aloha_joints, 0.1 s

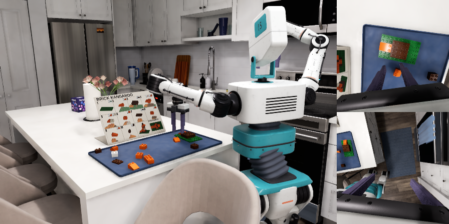R joints -14 147 50 77 144 -115 34, 355 -261 423, 0 0 -100, 0 -100 0, 128. L joints 120 53 -122 104 -75 78 -11, 454 284 59, 1 0 -100, -83 -56 -1, 49. Torso joints 369. Base. Camera -1009 858 527, 92 -32 -22, -34 -94 -2
[2.087, 0.926, -2.133, 1.823, -1.315, 1.362, -0.196, 0.39, -0.245, 2.564, 0.865, 1.347, 2.521, -2.003, 0.586, 1.00, 0.369, 0.000, 0.000, 0.000]

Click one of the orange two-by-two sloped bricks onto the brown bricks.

[2.101, 1.060, -2.144, 1.810, -1.357, 1.410, -0.112, 0.39, -0.244, 2.562, 0.864, 1.353, 2.521, -2.000, 0.588, 1.00, 0.370, 0.000, 0.000, 0.000]
